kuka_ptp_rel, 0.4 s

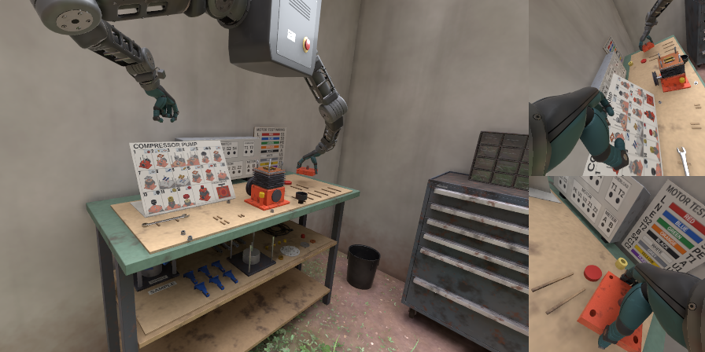R joints -32 23 54 60 85 -60 -93, 101 -666 93, 0 1 -100, 100 9 0, 96, tips 15 -9 123, 21 107 123, 4 106 125, -13 106 121. L joints 30 70 -56 133 74 -50 -23, 341 160 361, -1 0 -100, -26 97 0, 30, tips 15 -16 107, 16 -78 108, 6 -44 74, -10 -40 66. Torso joints 700. Base. Camera -484 791 425, 51 -83 -24, -84 -53 6

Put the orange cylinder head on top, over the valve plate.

R: PTP_REL {A1 -7.45, A2 -1.78, A3 -3.28, A4 13.00, A5 1.18, A6 -7.05, A7 -5.68}
R: GRIP(84.7)
R: SET_thumb({thumb_x -1.1, thumb_y 0.0, thumb_z -0.1})
L: PTP_REL {A1 -0.02, A2 -0.05, A3 -0.03, A4 -0.06, A5 -0.05, A6 0.03, A7 -0.02}
L: GRIP(30.1)
